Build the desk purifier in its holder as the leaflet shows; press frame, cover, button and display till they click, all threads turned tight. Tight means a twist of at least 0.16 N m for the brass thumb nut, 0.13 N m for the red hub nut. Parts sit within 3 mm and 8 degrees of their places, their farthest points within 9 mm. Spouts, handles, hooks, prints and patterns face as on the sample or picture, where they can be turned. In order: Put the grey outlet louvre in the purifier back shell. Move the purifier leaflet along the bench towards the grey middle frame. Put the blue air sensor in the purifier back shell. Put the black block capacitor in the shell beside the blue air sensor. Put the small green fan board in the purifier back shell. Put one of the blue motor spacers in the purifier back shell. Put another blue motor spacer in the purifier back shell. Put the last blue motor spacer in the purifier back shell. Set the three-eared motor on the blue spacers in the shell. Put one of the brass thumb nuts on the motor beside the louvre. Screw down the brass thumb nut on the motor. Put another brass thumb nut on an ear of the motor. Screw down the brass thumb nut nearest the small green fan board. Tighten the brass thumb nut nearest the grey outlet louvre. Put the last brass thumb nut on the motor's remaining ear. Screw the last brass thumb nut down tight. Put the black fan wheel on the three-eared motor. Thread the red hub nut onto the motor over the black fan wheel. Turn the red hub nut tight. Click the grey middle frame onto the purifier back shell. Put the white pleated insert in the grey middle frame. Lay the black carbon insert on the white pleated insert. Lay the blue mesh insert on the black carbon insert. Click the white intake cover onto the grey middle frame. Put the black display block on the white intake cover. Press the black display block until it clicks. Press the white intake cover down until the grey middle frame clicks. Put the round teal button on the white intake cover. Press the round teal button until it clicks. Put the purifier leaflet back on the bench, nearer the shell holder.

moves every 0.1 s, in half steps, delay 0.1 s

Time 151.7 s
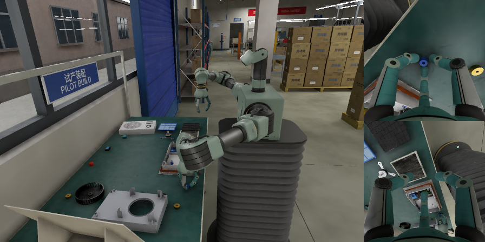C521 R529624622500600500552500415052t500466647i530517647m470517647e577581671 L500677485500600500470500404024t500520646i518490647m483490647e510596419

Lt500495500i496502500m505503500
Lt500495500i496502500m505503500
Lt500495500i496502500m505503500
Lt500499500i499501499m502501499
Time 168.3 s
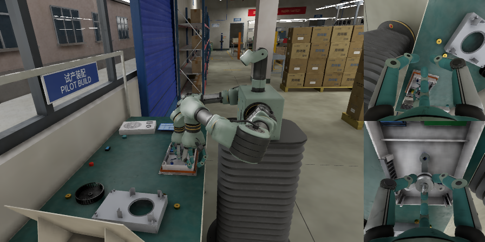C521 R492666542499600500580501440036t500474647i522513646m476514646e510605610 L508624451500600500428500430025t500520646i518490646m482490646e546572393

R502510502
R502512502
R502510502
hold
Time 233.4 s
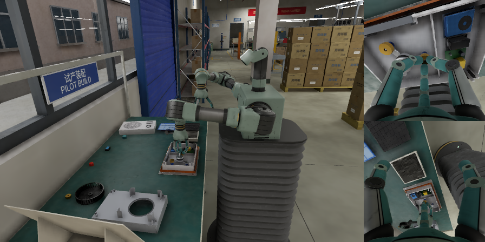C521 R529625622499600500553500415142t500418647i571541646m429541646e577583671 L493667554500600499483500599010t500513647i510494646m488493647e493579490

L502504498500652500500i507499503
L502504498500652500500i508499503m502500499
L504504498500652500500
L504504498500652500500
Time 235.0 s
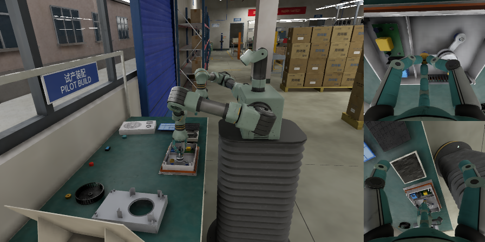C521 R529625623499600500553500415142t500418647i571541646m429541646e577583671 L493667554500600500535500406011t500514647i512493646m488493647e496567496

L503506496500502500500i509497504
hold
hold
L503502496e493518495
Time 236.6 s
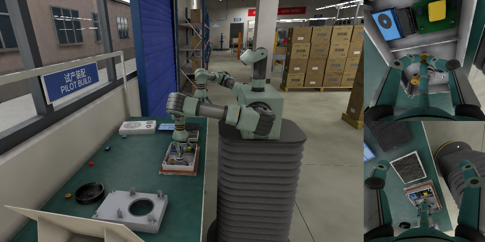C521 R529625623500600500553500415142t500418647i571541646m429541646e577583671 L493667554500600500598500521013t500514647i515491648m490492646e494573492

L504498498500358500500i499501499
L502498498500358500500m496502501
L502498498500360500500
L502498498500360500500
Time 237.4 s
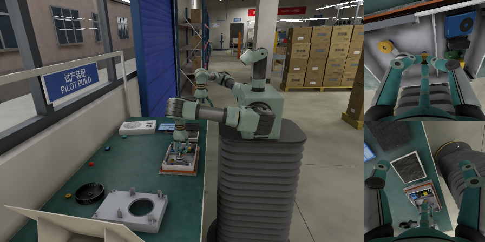C521 R529625623499600500553500415142t500418647i571541646m429541646e577583671 L493667554501600500469500595012t500514647i512493647m487494647e493578490

L502498498500360500500
L502498498500360500500
L502498498500360500500
L502498498500358500500
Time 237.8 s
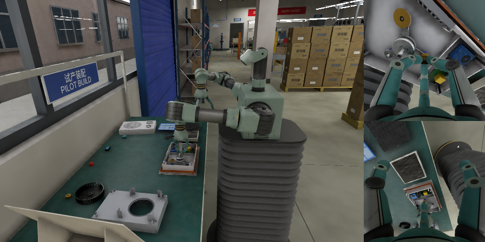C521 R529625623499600500553500415142t500418647i571541646m429541646e577583671 L494667554500600500411500545011t500514647i512493647m488493647e492582489

L502498498500358500500
L500498498500358500500e498522500
L500498498498360500500m501502499
L500498498498360500500
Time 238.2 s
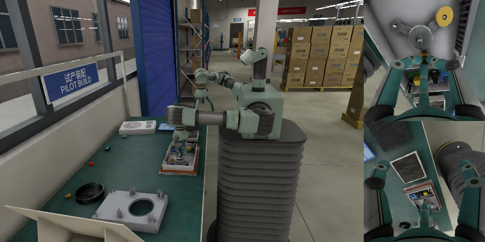C521 R529625623499600500553500415142t500418647i571541646m429541646e577582671 L494667554501600500405501468012t500514647i512493647m488491647e492586487

L502498498500360500500m501502499
L501498496500360502500
L501498496500364502500
L503498496500382500500m501503499
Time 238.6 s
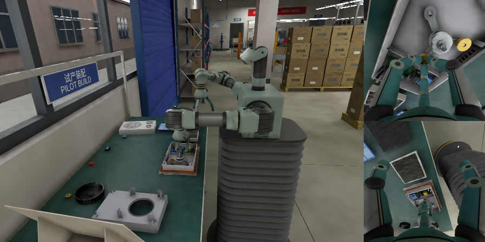C521 R529625623499600500553500415142t500418647i571541646m429541646e577582672 L493667554500600500455500410012t500514647i513493647m488492647e492589486

L504498498500402500500m502502499
L502498500500420500500e502548498
L502498500500432500500i498500499m502502498e507592495
L502506498500452500500m502502498e509596495
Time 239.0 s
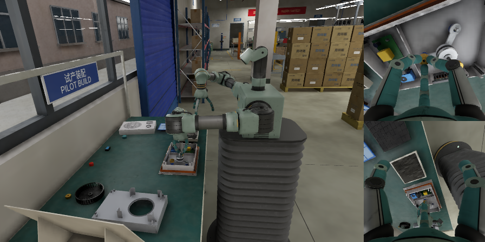C521 R529625623499600500553500415142t500418647i571541646m429541646e577582672 L494667554500600500509500400012t500514647i513493647m487493647e492594485

L501512496500480500500
L501512496500536500500i498500500m503502499
L501512496500590500500
L501512496500628500500i498500500
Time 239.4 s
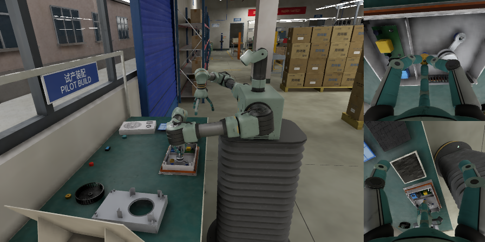C521 R529624622499600500553500415142t500418647i571541646m429541646e577583671 L494668554500600500530500405012t500513646i512493646m487493646e493605484

L501512496498644500500
L501512496498650500500i498500500m504501499
L501512496500652500500
L501512496500652500500m505501499
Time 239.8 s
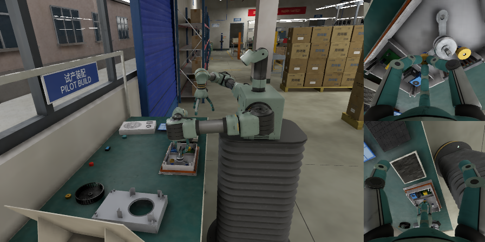C521 R529625622499600500553500415142t500418647i571541646m429541646e576583671 L494668554500600500459500409012t500513646i512493646m487494646e492599484

L501512496500652500500
L501512496500652500500
L501512496500652500500m505501499
L501512496500652500500m506500499
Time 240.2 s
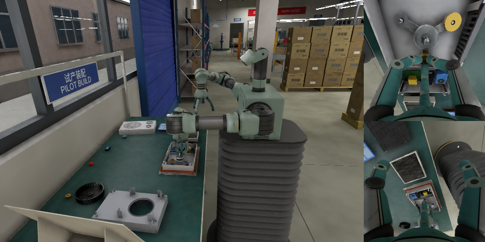C521 R529625622499600500553500415142t500418647i571541646m429541646e576583671 L494668554500600500405500469012t500513646i512493646m487494647e492593485

L501512496500652500500
L501512496500652500500t500501501i497500500
L501512496500650500500
L502512498500650500500
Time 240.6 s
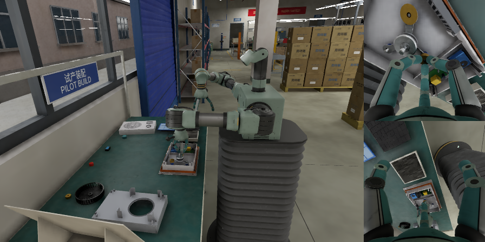C521 R529625622499600500553500415142t500418647i571541646m429541646e576583671 L494668554500600500409500541011t500513646i512493647m487494647e492587487

L502512498500652500500m506499499
L502512498500652500500
L502512498500652500500
L501512496500652500500m506499498
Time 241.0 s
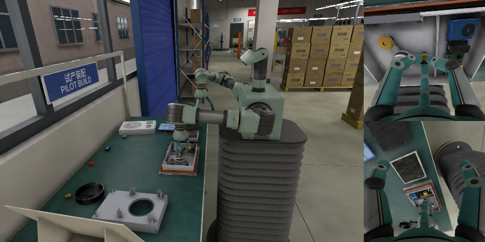C521 R529625622499600500553500415142t500418647i571541646m429541646e576583671 L493668554500600500478500598011t500513647i513493647m488494647e492583489

L501512496500652500500i496500499
L501512496500652500500m507499498
L504512498500652500500
L503512496500652498500
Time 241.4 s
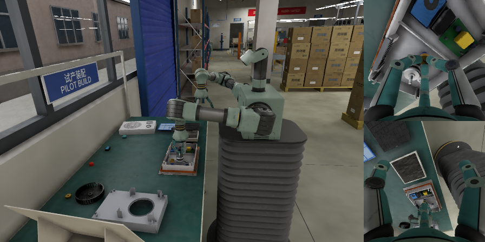C521 R529625623499600500553500415142t500418647i571541646m429541646e576583671 L493668554500600500558500582011t500513647i512493647m487494647e493579490

L503512496500652498500t500502500m507498498
L503512496500652498500
L503512496500652500500i495501499
L503510496500652500500m507498498
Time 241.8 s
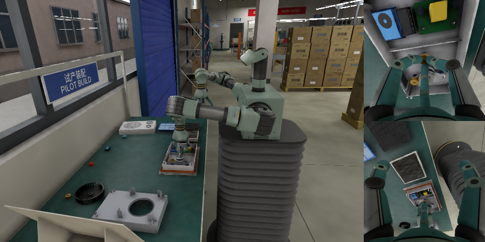C521 R529625623499600500553500415142t500418647i571541646m429541646e576583671 L493668554500600500599500512012t500514646i513493647m488494647e494576491

L503510496500650498500
L503510496498650498500t500501501i495500499
L503510496498644498500m507497498
L503510496498606500500
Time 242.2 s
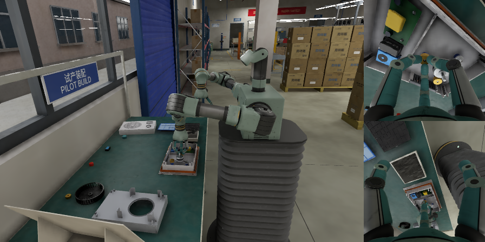C521 R529625623499600500553500415142t500418647i571541646m429541646e576583671 L493668554500600500576500435012t500514646i512493647m488494647e494574492

Li495501499
L503510494500524500500m507498498
Li495501499
Lm506499498
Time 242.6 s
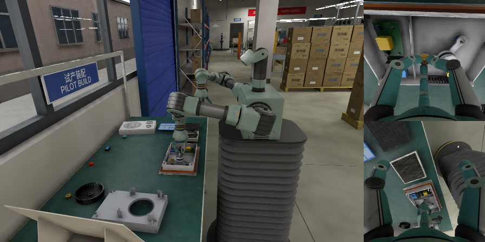C521 R529625623499600500553500415142t500418647i571541646m429541646e576583671 L493668554500600500540500408012t500514647i512493647m489492647e494573493

Lt500500501m506500498
L503506496
L503500496i494501499m506501498
L501498496498476500500t500501500m505501498
L501498496498432500500m505502498
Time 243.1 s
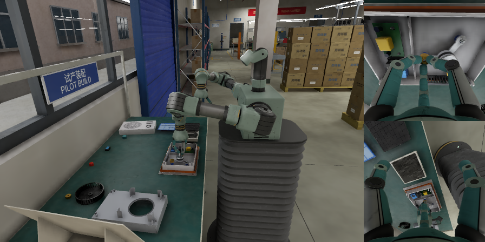C521 R529625623499600500553500415142t500418647i571541646m429541646e576583671 L493668554500600500539500408012t500513647i512492647m489491647e494573493

L501498496498390500500i495502498
L501498496500364500500t500500499m505503497
L501498496500354500500i495502497m505504497
L501498496500352500500t500499500m504504497
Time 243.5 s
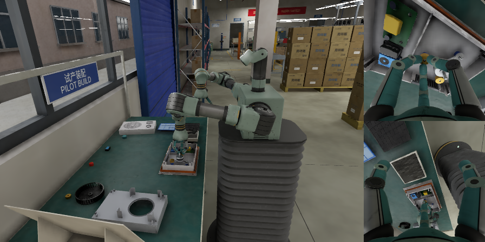C521 R529625623499600500553500415142t500418647i571541646m429541646e576583671 L493668554500600500583500445012t500514647i512493648m489491647e494573493

L503498496500352500500m504504497
L503498496500352500500m504505497
L503498496500352500500i494501497m503504498
L506498497500352500500m503504498
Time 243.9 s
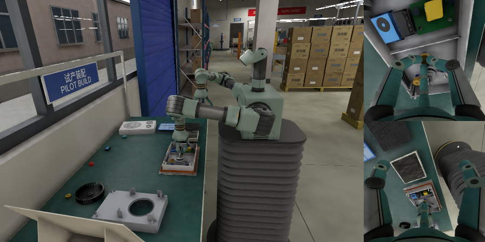C521 R529625623499600500553500415142t500418647i571541646m429541646e577583671 L493668554500600500597500524011t500513647i512493647m489492646e494575491

L506498497500352500500
L504498498500352500500m503504498
L504498498500350500500
L504498498500350500500
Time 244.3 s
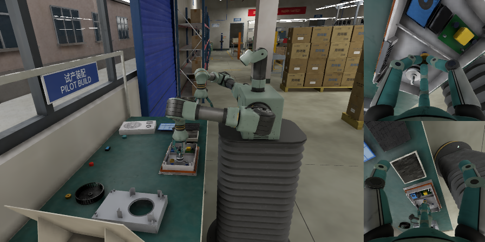C521 R529625622499600500553500415142t500418647i571541646m429541646e577583671 L493668554500600500548500588011t500513647i512493647m489493646e493578490

L504498500500352500500i495502497m503504498
L504498500500352500500t500500499
L502498500500352500500
L502498500500352500500
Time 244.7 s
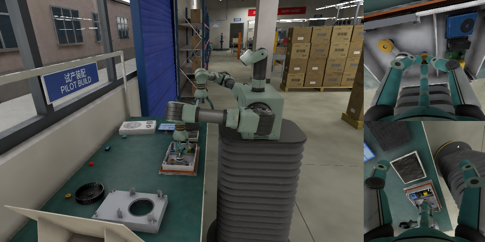C521 R529625622499600500553500415142t500418647i571541646m429541646e577583671 L494668554500600500467500594011t500514646i511493646m489493646e492581489

L500498500500352500500m502503498
L500498500500352500500
L500498498500350500500i495502498
L500498498500350502500i497502498
